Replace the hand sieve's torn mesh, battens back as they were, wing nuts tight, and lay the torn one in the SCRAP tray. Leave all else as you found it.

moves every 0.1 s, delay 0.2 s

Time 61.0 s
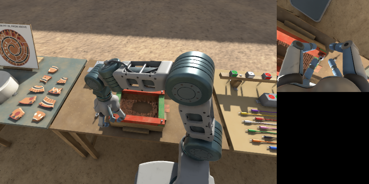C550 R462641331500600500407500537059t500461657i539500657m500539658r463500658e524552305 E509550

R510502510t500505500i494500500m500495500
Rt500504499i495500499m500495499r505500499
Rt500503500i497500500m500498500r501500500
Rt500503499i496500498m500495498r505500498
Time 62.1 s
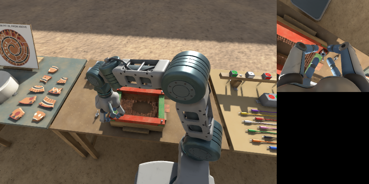C550 R464642335500600500407500537045t500468657i532500657m500532657r469500657e525552306 E509550

Rt500504500i495500500m500496500r504500500
Rt500504500i496500500m500496500r504500500
Rt500504500i495500500m500496500r504500500
Rt500504500i495500500m500496500r504500500
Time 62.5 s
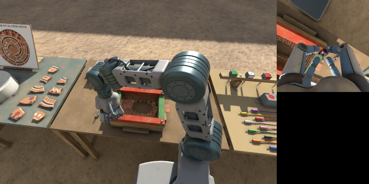C550 R464643335500600500407500537034t500474657i526500657m500527657r474500657e525552306 E509550

Rt500504500m500496500r504500500
Rt500504500i495500500m500496500r504500500
Rt500504500i495500500m500496500r504500500
Rt500504500i495500500m500496500r504500500
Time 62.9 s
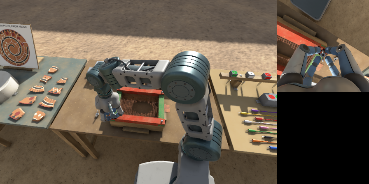C550 R464643335500600500407500537026t500478657i521500657m500523657r478500657e525552306 E509550

Rt500504500i495500500m500496500r499500500
Rt500505500i495500500m500496500
Rt500499500i500500499m500495500
Rt500502499i496500498m500497499r503500499
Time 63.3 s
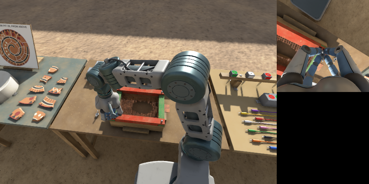C550 R464643335500600500407500537017t500483657i517500658m500518657r481500657e525552306 E509550

Rt500505497i492500496m500493496r509500497
Rt500508496i488500494m500491494r512500495
Rt500506497i491500496m500493496r508500497
R500499501r507500497
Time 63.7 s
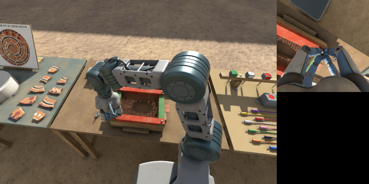C550 R464643335500600500407500537014t500483657i516500657m500516657r482500657e525552306 E509550

R500494501
R499488500500501500500
R496481500500503500500
R489477499500506500500
